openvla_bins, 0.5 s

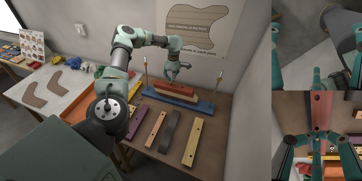R 219 -68 919, 11 71 70, -84 44 -31, 4, tips 0 -9 146, 9 5 146, -9 5 146. L -542 171 277, 11 71 70, 59 -61 52, 142, tips 0 82 147, 71 -41 147, -71 -41 147. Base. Camera 787, -11 -71 -70

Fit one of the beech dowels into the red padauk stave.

131 138 138 128 128 128 0 128 128 128 128 128 128 128 128 128 128 128 128 128 128 128 255 128 128 128 128 128 128 128 128 128 128 128 128
